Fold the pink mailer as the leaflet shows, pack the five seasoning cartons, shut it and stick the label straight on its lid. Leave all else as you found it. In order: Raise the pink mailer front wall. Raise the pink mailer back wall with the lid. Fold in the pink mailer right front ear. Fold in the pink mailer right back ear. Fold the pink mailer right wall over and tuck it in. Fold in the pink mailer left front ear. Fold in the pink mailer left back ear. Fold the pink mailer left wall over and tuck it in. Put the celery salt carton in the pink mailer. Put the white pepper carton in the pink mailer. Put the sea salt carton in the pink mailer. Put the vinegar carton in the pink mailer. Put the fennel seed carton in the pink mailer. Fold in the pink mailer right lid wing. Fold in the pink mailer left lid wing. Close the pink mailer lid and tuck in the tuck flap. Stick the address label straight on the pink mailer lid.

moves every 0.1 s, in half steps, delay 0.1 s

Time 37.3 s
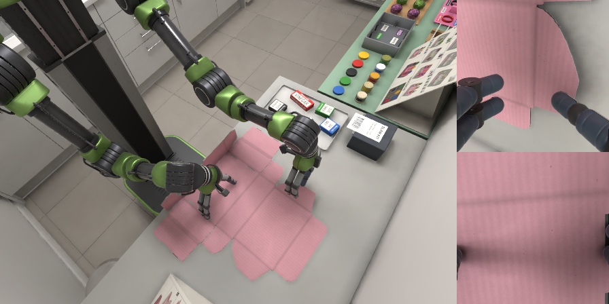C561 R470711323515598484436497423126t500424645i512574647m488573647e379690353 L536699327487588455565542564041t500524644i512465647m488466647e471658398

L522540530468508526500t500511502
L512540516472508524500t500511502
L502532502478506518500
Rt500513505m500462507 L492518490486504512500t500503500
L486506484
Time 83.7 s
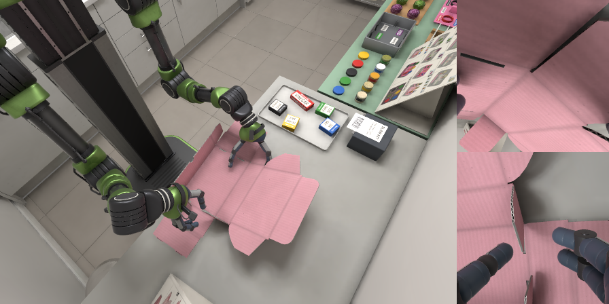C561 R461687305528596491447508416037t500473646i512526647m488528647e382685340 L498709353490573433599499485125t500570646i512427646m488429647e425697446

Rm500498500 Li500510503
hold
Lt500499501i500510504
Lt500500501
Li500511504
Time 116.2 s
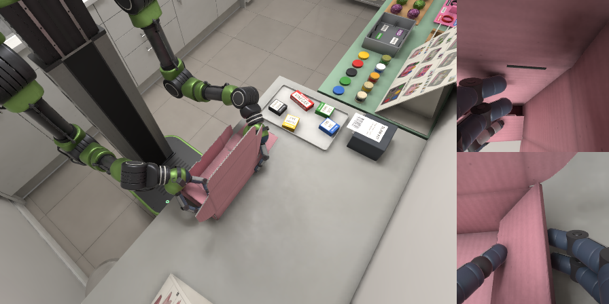C561 R459704316565558452441500420034t500468644i512519646m488520643e342698371 L496709352471565430589490455048t500536646i512468645m488474646e428697446

Li500503501
hold
R490516484
hold
Lt500494499m500501499
hold
R494516488 L500522500t500498500i500500502m500497500
R496516492 L500516500t500505500i500492502m500488501
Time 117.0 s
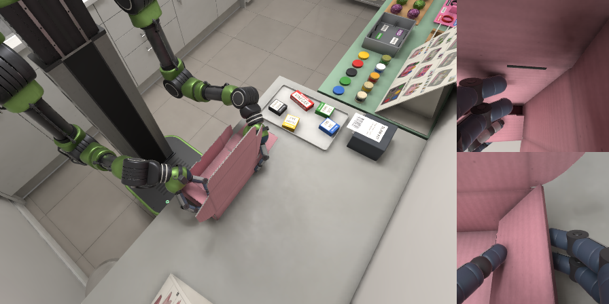C561 R459703316563558449440494420034t500468644i512519646m488520644e342698371 L496709352471565430589490455048t500536646i512468645m488474646e428697446

R498516494 L504504500502506500500t500510500i500487502m500482501
R500516496 L506492500502512508500t500510500i500485502m500484501
Rt500532488 L506480502502516516500t500508500i500484502m500490500
Rt500530489i500474489m500495498 L504468504500520522500t500505500i500486501
R498516496496500506500t500527490i500471488m500491497 L504462508500520524500t500501500i500497500
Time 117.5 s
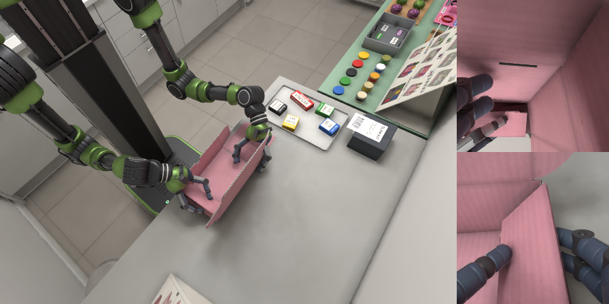C561 R459704316563558448440493420034t500473643i512524647m488524645e342698371 L496707352463564433586496449075t500547646i512454647m488456647e431696444

L502464508502520522500t500499500i500502500
L502474506502514516500
hold
hold
hold
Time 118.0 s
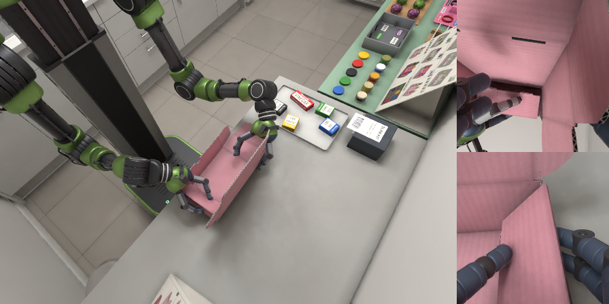C561 R459704316562558448440493420034t500473643i512524647m488524644e342698371 L497701354448559438580507440076t500547646i512454647m488455647e440694440

hold
hold
hold
L498502496
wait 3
L500502500
Lt500507500i500493500m500492500
Lt500526497i500475497m500474497
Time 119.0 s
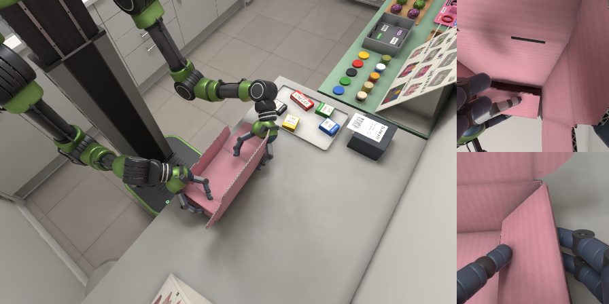C561 R459704316562558448440493420034t500473643i512524647m488524644e342698371 L497701354448559438580507440076t500547646i512454647m488455647e441694439

Lt500540491i500456489m500460491
Lt500544483i500455483m500454483
Lt500530485
Lt500518488i500483489m500482488
Lm500493495
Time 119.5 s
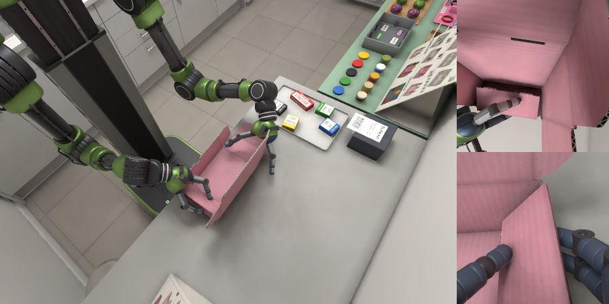C561 R459704316562558448440493420034t500473643i512524647m488524644e342698371 L497701354448559438580507440126t500595632i512405634m488405634e441694440

hold
L498498500
L484494508506496508500t500501499
L468488518512494516500
L460484530514494520500
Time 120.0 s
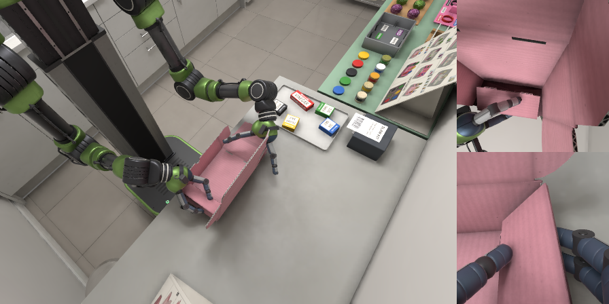C561 R459704316562558448440493420034t500473643i512524647m488524644e342698371 L496701354448559438580508440126t500602627i512397628m488397629e440694440

L464480538512498516500
L474478546506500506500
L482478550498500498500
L490486546492500490500
L494498538488500482500
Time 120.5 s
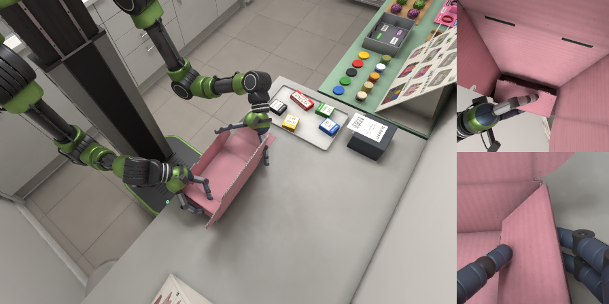C561 R459704316562558448440493420034t500473643i512524647m488524644e342698371 L489697362445558440580519443126t500602628i512397628m488398629e436695443

L498508524484502478500
L498514512484502478500
L498516500486500482500
L494518492492500488500
L494514490
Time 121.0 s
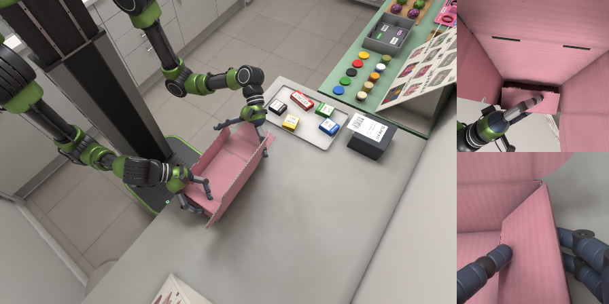C561 R459704316562558447440493420034t500473643i512524647m488524644e342698371 L489698367452559435581501442126t500602628i512397628m488398629e429697448

Li500501501
Rt500526491i500470487
Li500503502
Li500504503
hold
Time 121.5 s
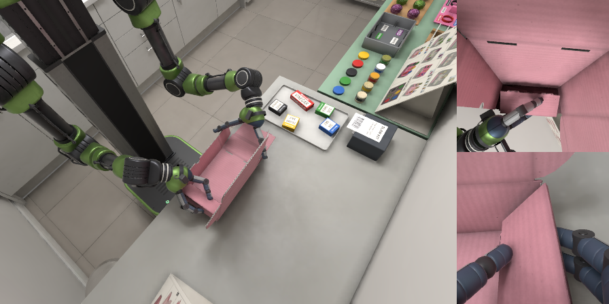C561 R459704316562558447440493420034t500473643i512524647m488524644e342698371 L488699366453559434581499442126t500602628i512396627m488398629e428697448

hold
hold
L496504492498498500500t500494504i500501501m500506504
L492504488500498502500i500500501
L488506482502498506500i500500501
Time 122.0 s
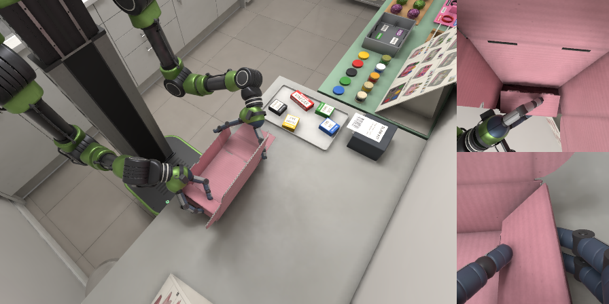C561 R459704316562558447440493420034t500473643i512524647m488524644e342698371 L488699366453559434581500442126t500599630i512397628m488401631e428697448

L484506480504500508500t500497502i500506505m500501500
L482506480506500508500i500509507
L482506482506500508500m500499500
Li500504502
Lt500495503m500502501
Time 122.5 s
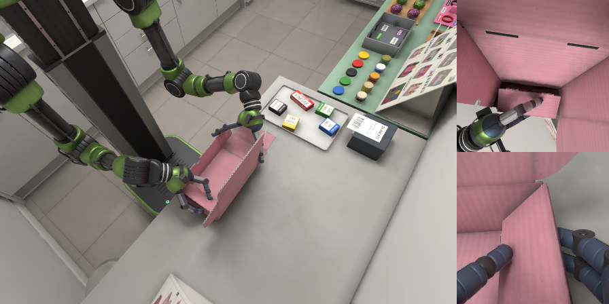C561 R459704316562558447440492420034t500473643i512525647m488524644e342698371 L486699363452559435582505443126t500597631i512400631m488402632e428697447

Li500501501
L492506494502504504500m500502501
hold
Lt500498502i500502502
R498512496t500513497i500484495m500495499
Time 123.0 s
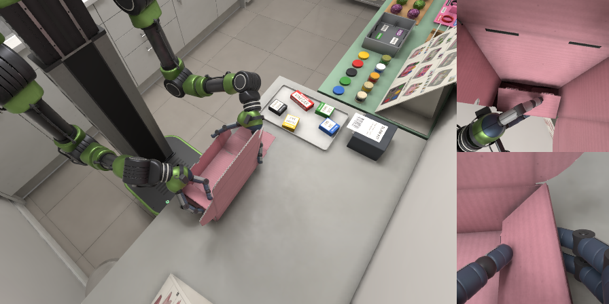C561 R459704316562558447440492420034t500473643i512525647m488524644e342698371 L486699363452559435582505443126t500595632i512400630m488405633e428697447

R498510498t500499500i500499500m500499500 L494506496
R500506498t500499500i500501500m500501500 L496506494i500502501
R502502500t500498500i500502500m500502500 Lt500495503
R502498500 L496506494
L496504494
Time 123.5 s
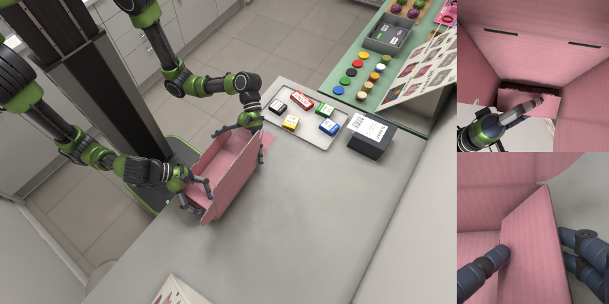C561 R459704316561559447440491421040t500471643i512528647m488527645e343698371 L486700362451559436582506443126t500595632i512400630m488405633e429697447

R500496500 Lt500496503i500504503m500502501
L496504496500500502500
Ri500498500 Lt500496503i500505503m500502501
hold
Ri500497499 L496504500
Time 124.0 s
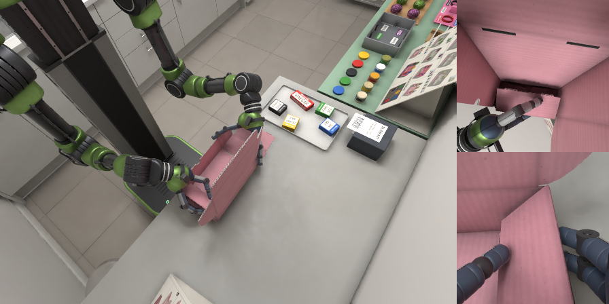C561 R459703316561559447440490420041t500470643i512529648m488528645e343698370 L486700361451559436582506443126t500594633i512402632m488407634e429697447

hold
Lt500496503i500500501
Ri500497499
R496500502t500501500
Ri500496499m500498499
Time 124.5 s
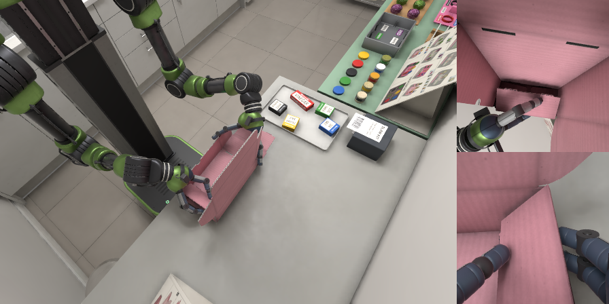C561 R459703316561559447440491420041t500470643i512528647m488528645e343698370 L486700361451559436582506443126t500594633i512401631m488407635e429697446

hold
R498498500
R498498500 Li500504502
hold
hold
Ri500496500
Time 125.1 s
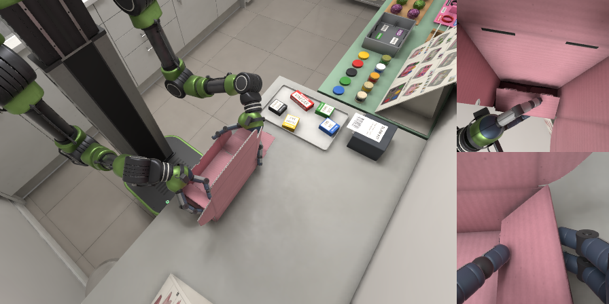C561 R459703316561559447440491420040t500470643i512528647m488527644e343698370 L486700361451559436582506443126t500593634i512403632m488407635e429697446

hold
L496504498
Ri500496499m500499500 L496506496
L494506494
L494506494
Ri500495499m500498500 Lt500494503i500503502m500503501
hold
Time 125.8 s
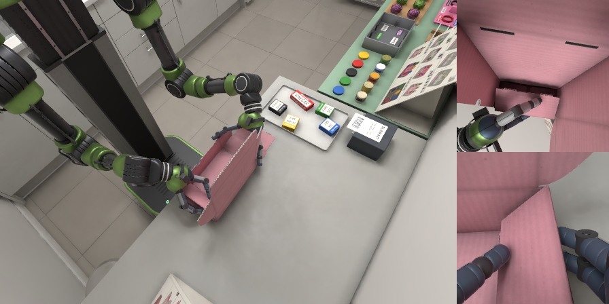C561 R459703316561559447440491420040t500470643i512528647m488527644e343698371 L486700361451559436582507443126t500593634i512404632m488407635e429697446

hold
Rt500502500
R498500500t500504501i500491497m500498501
R498502496500496500500t500516497i500483495m500489499
R496506494500492500500t500526491i500474491m500480495
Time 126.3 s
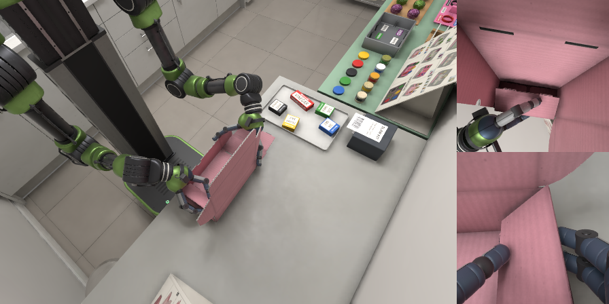C561 R459703316561559447440491420039t500471644i512527647m488527645e343698371 L486700361450559436582507443126t500590635i512404632m488410636e429697446

R496506492t500526489i500473490m500478493
R496508496t500520492i500471489m500477492
R494508496i500474490m500480493 Lt500498502i500504503
R494508496t500516494
R494510496t500517493
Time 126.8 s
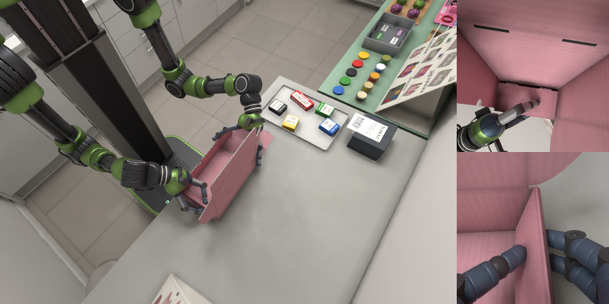C561 R458704314563558449443491419011t500487640i512515645m488514643e343698371 L486700361450559436582507443126t500590635i512404632m488410636e429697446

R494512494t500518492i500478491m500484494
R494512494t500519491i500479491
R492512492
R492514490t500521490i500478490m500484493
R492512490
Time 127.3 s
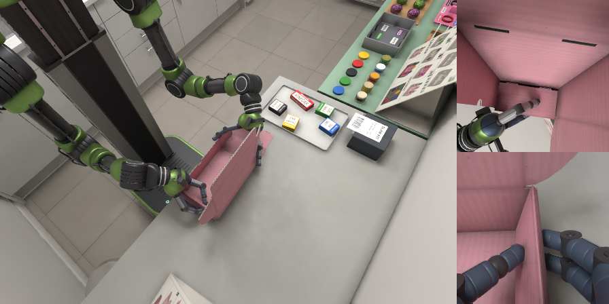C561 R458704314563558449443491418010t500486641i512513645m488512643e343698371 L486700361450558436582507443126t500590635i512404632m488410636e429697446

R492512490 Li500505504m500501501
hold
Rt500522490i500481492m500486494
R494510494
hold
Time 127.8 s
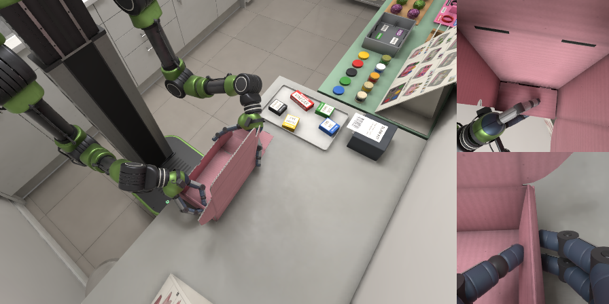C561 R457704313564558449443491418007t500485641i512510644m488509643e343698371 L486700361450559436582507443126t500590636i512404633m488411636e429697446

hold
hold
R498512498t500518493i500486494m500491496
R500514500t500513496i500490496m500495498
R500522500t500510497i500492497m500497499
R500530500t500507498i500493498m500498499
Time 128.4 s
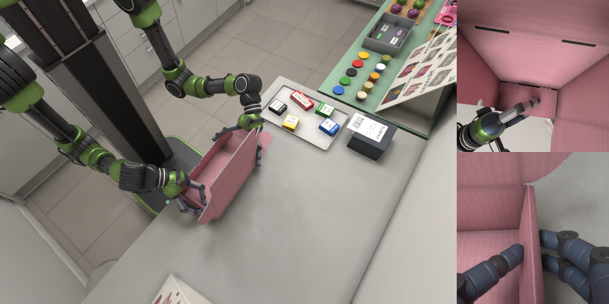C561 R457704313564558449443491418008t500486642i512511645m488510643e342698371 L486700361450559436582507443126t500590636i512405633m488411637e429697446

R500536498t500506499i500494498m500498499 Li500506503
R498538498t500505499i500493497m500499500
R498534498t500504499
R498534498i500493497m500499500
R498532498i500492498m500498500
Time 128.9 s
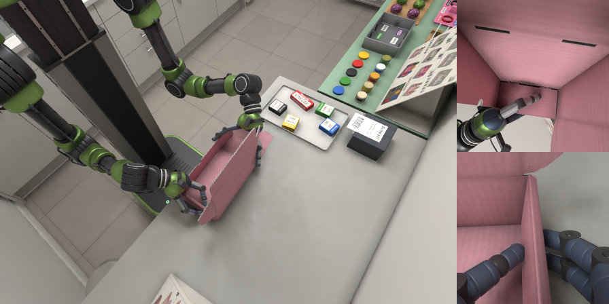C561 R457707313563559449442491419010t500486642i512513646m488512644e342698371 L486700361450559436582507443126t500590636i512407634m488411637e429697446

Rt500503500
hold
Rt500503500m500497500
Ri500492498
Rt500503499
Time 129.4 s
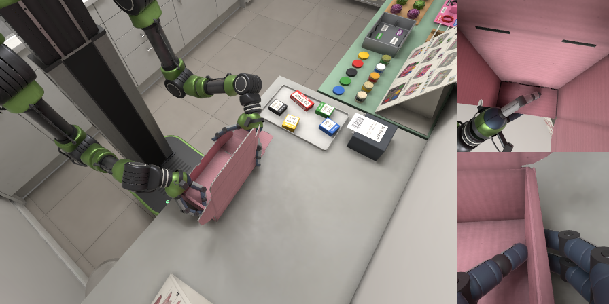C561 R457708314560562449441490420007t500488643i512512646m488512645e343698371 L486700361450559436582507443126t500590636i512407634m488411637e429697446

Ri500491497m500497499
Rt500503499i500491497m500496499
R500526496
R500532498
hold
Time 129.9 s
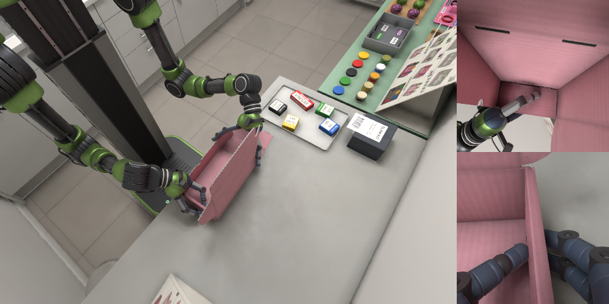C561 R457708313559562448441490420006t500489643i512512646m488511645e343698371 L486700361450559436582507443126t500590636i512407634m488411637e429697446

hold
Lt500496503m500501501
hold
hold
hold
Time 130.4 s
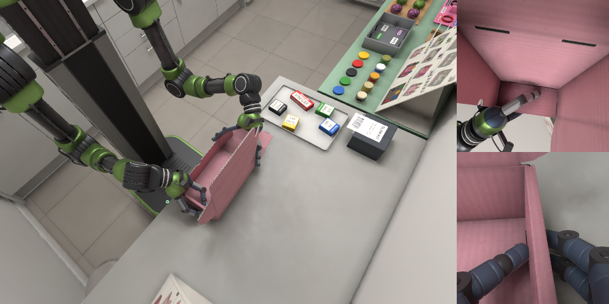C561 R457709314559562448441489420006t500489642i512512646m488511645e343698371 L486700361450559436582507443126t500590636i512407634m488411637e429697446

hold
R500534496 Lt500497501i500504503m500501500
R500538496
Lt500498501m500502501
L500504496i500504502m500502501
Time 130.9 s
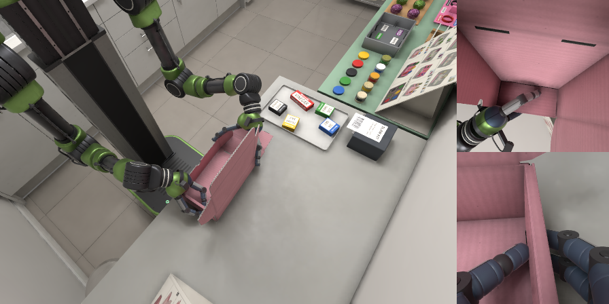C561 R457709314558562448440489421006t500489642i512512646m488511645e343698371 L486700361450558436582507443126t500589636i512407634m488412637e429697446

Li500503502m500503502
hold
Li500502501
hold
L500502496
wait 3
L500502496i500500501m500503501
hold
hold
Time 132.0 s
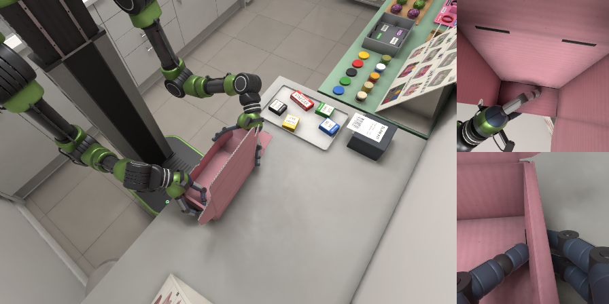C561 R457709314558563448440489421006t500489642i512512646m488511645e343698370 L485700361450558436582507443126t500589636i512406634m488413638e429697446

hold
R500526496 Li500502501m500502501
R500516496 L500504496t500499500i500501500m500501500
R500504496 L498504496t500499500m500500501
R500494496 L496504498t500500501m500501500
R500484496 Lt500500501m500501501
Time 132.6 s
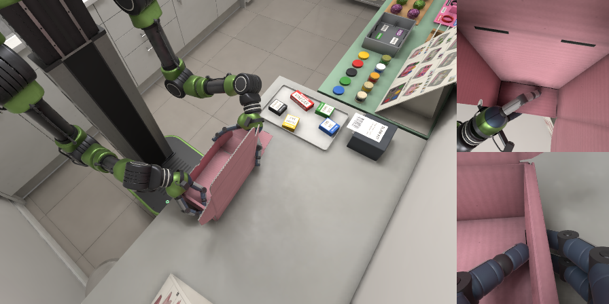C561 R457709313558563448440489420006t500489643i512512647m488511645e343698370 L486700361450558436582507443126t500589636i512406633m488412637e429697446

R500478498i500490497
R498476502 L496502502t500498501m500502501
R498480504t500503499 Li500500501
R498486504m500495498
Lt500497501m500504502
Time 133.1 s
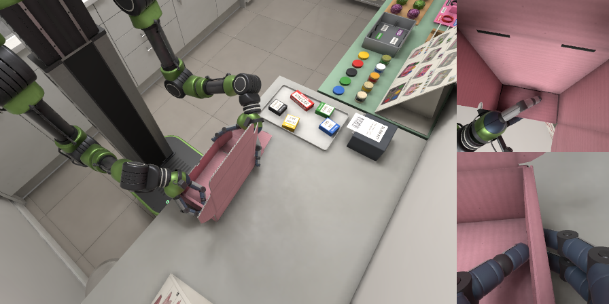C561 R457705313561560448441490420006t500489643i512512647m488512646e343698371 L485700361450559436582507443126t500590636i512404633m488411637e428697447

Ri500490496
Li500503502m500505503
Li500501501m500500501
Lt500497502i500503502m500502501
Lt500499501i500501501m500501501
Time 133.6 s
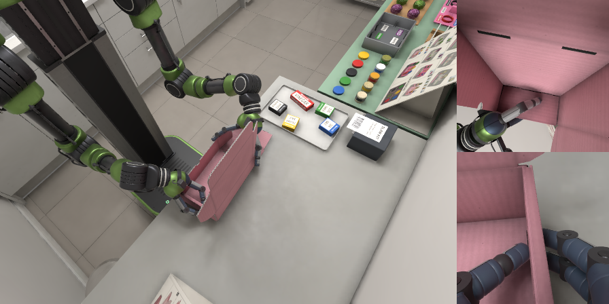C561 R457705313562559448442490419006t500489643i512512647m488512646e343698371 L485700361450559436582507443126t500589636i512403632m488410636e429697447

R498500502 L496504502t500501500i500501500m500501500
R498502502 L494504504t500502498i500498499m500499499
R498504502 L492502504t500503498i500497498m500497498
R498504502i500489496 L492502504t500504497i500496498m500496498
R498504502i500490496 L492500504t500508495m500492495
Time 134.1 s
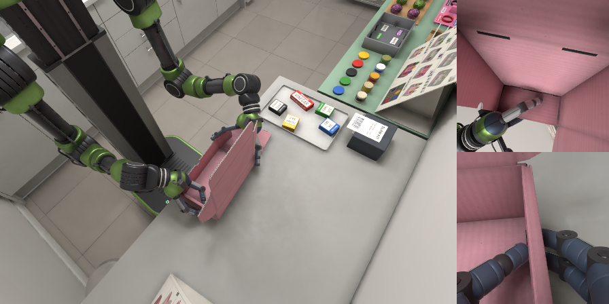C561 R457705313562559449442490419005t500489643i512511647m488511645e342698371 L485700361450559436582507443126t500593633i512399629m488408635e428697447

R498504502 L494500504t500509494i500499499m500492496
R500504502t500504499 Lt500509494
R500504500 Lt500508494m500497498
hold
Lt500501499m500499499
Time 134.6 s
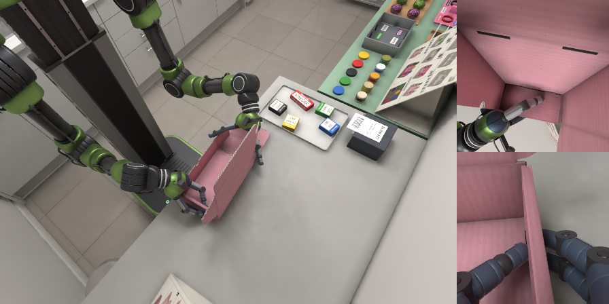C561 R457706313562559449443491419005t500489643i512511647m488511645e342698371 L484700362450559436582507443126t500605625i512399629m488400630e427697447

Lt500494506i500501501m500500501
Lt500492507i500502501m500502501
hold
Lt500496503i500502502
Li500501501m500501501
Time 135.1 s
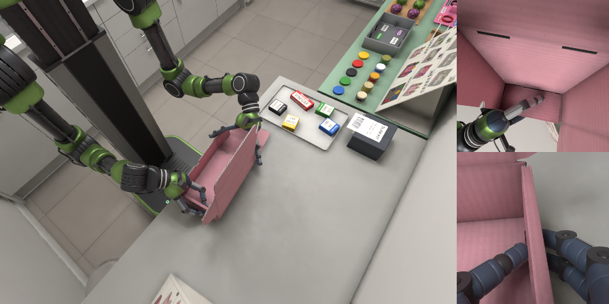C561 R457706313562559449443491419005t500489643i512511647m488511645e342698371 L484700362450559436582507443126t500600630i512401631m488402631e427697447

R498500502t500506498i500489495m500495498 Lt500498501i500502502
R498502502t500507498i500488495m500494498 Li500504503
R498506502t500507497 L500502498
R498510502t500507497m500493498 L502500498i500505503m500501501
R498512502i500487494 L504500498m500502501
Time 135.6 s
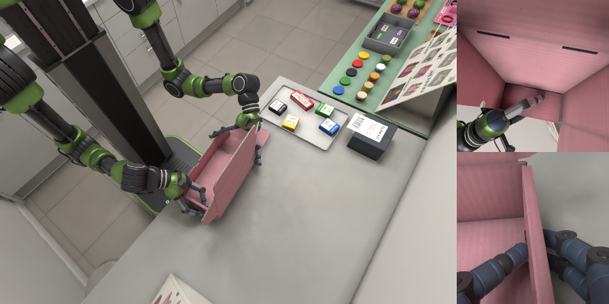C561 R457707313563559449443491419005t500489643i512511647m488511645e342698371 L484700362450559436582507443126t500598630i512401631m488402632e427697447

L504500498t500498501i500504503
R498510502 L504500496t500498502i500503502m500502501
R498508502 Lt500497502i500504503m500502501
L502500496
L502500496i500505504
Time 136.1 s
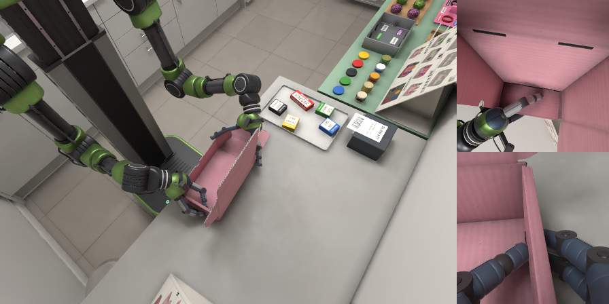C561 R457708313561560449442490419004t500489643i512511647m488511646e343698371 L485700361450559436582507443126t500596632i512403632m488405634e428697447

Lt500498501i500504503
L502500498
hold
hold
hold
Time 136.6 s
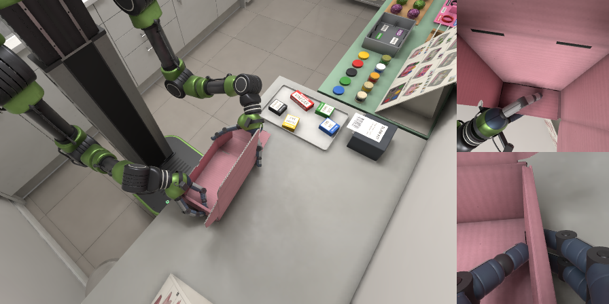C561 R457708313561561449442490419004t500489643i512511647m488511646e343698371 L486700361450559436582507443126t500593633i512402631m488406634e429697446

L500486508t500501500i500504503m500499500
L504472518t500504498i500500501m500496498
L516456532t500508494i500496497m500493495
L530448544t500508494i500495496m500493495
L540444552
L542444554m500498498
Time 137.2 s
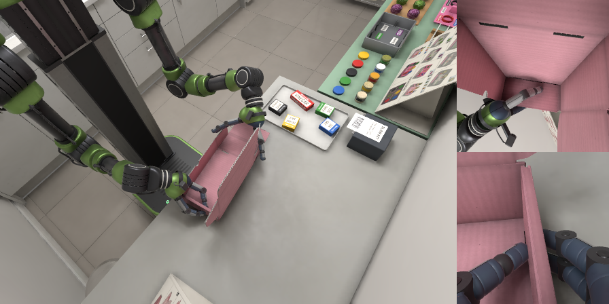C561 R457708313562560449443490419004t500489643i512511647m488510646e343698371 L488695365450559436582507443126t500600629i512400630m488400630e431696446

L536452546
L528464536
L516478522
L506488510
hold
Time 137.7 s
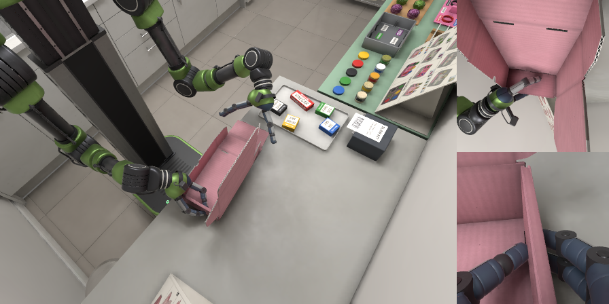C561 R457708313562560450443490419004t500489643i512511647m488510646e343698371 L496685374450558436582507443126t500603627i512400630m488399629e439695445

hold
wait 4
L496498502
hold
hold
L498498500
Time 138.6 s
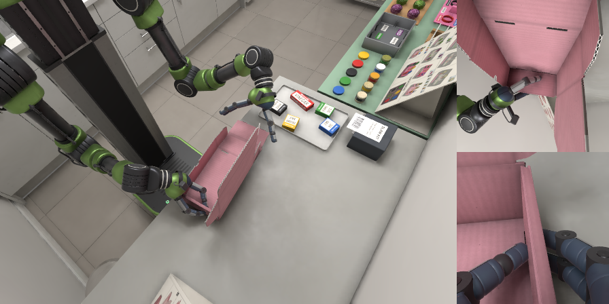C561 R457708313562560450443491419004t500489643i512511647m488510646e343698371 L496685375450558436582507443126t500603627i512400630m488399629e439695445

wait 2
Lt500499501i500499499m500500501
Lt500492507i500506505m500507506
Lt500483513i500516511m500517512
Lt500476516i500523515m500524515
L498498500t500479512i500521512m500521512
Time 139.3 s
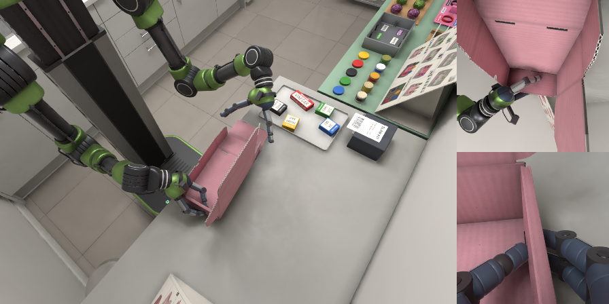C561 R457708313562560450443491419004t500489643i512510647m488510646e343698371 L496685375450558436582507443126t500592636i512409637m488409637e439695445

Li500513507
hold
hold
hold
L480498512502492498500t500491500i500509500m500509500
L460496522502484494500t500487500i500512500m500512500
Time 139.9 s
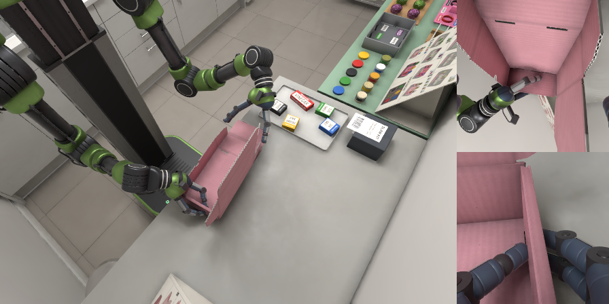C561 R457708313562560450443491419004t500489643i512510647m488510646e343698371 L496685375450558436582507443126t500574645i512426647m488426647e438695446

L440496524502486494500t500488500i500511500m500511499
L430496516504492494500t500488500i500511500m500510499
L424498500t500488500i500511500m500511500
L422500482506500498500t500488500i500511500m500512500
L426502462506500498500t500488500i500511500m500512500
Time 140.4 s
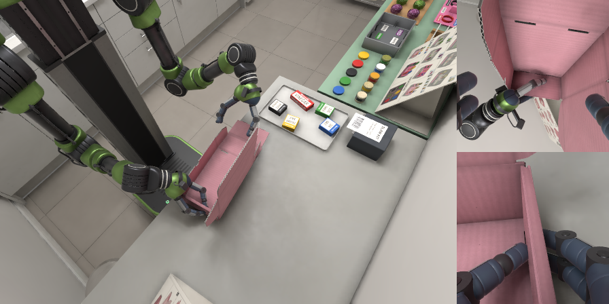C561 R457708313562560450443491419004t500489643i512510647m488510646e343698371 L484684378457562434586505449095t500556646i512444647m488444646e426697449

L432504446t500489500i500512500m500512500
L442506434506500498500t500495500i500505500m500505500
L450506428506502500500t500496500i500505500m500505500
L458506424506502500500i500501500m500502500
L464508424506500498500t500493500i500505500m500505500
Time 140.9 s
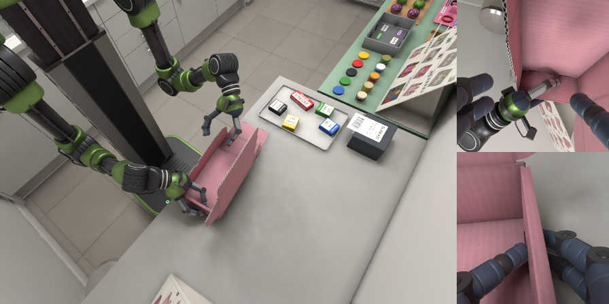C561 R457708313562560450443491419004t500489643i512510647m488510646e343698371 L471686367458565437586506449069t500543646i512456647m488457647e421698450

L470508424506500498500t500498500i500501500m500502500
L476512426506500500500t500501500i500502500m500501500
L484514430506500500500
L490518434
L496524442504500500500
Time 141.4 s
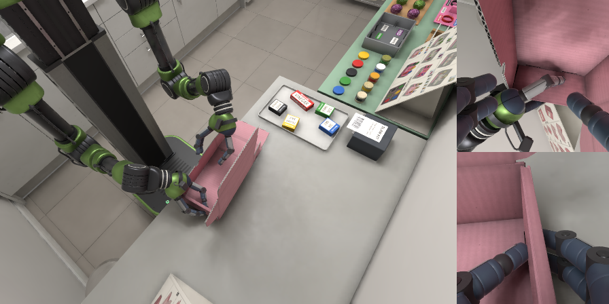C561 R457708313562560450443491419004t500489643i512510647m488510646e343698371 L465688350458568440586509449064t500541646i512459647m488460647e425697445

L502530448
L504534456502500502500
L504538464
L500536474
L498532482
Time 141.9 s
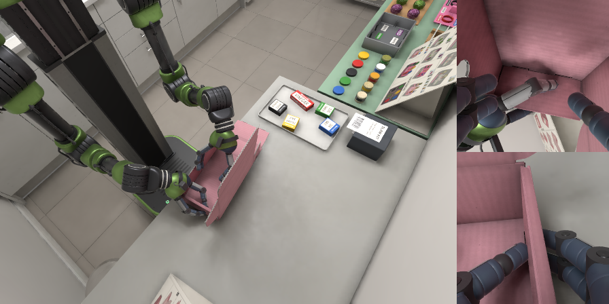C561 R457708313562560450443491419004t500489643i512510647m488510646e343698371 L466695339457569442585511449064t500541646i512459647m488460647e428696440

L492526492
L488518498
L484510504
L484506506
L486502508
